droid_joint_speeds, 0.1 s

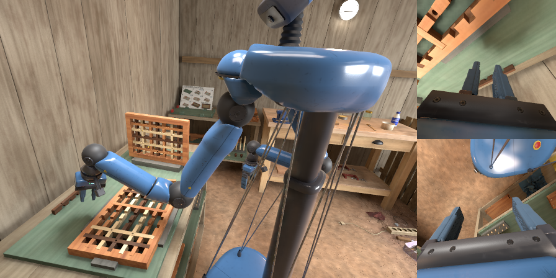R joints -9 -42 138 0 -96 8, 185 -200 800, 0 0 -100, 0 100 0, 94. L joints 38 21 103 11 -102 -53, 517 512 935, 38 8 -92, 28 94 20, 27. Torso joints 659. Base. Camera -227 745 1472, 56 -73 -38, -78 -62 6

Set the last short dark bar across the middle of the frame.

[0.00, 0.00, 0.00, 0.00, 0.00, 0.00, 0.00, -0.18, 0.36, -0.60, 0.05, 0.16, -0.56, 0.71, 0.000, 0.000, 0.000, 0.00]
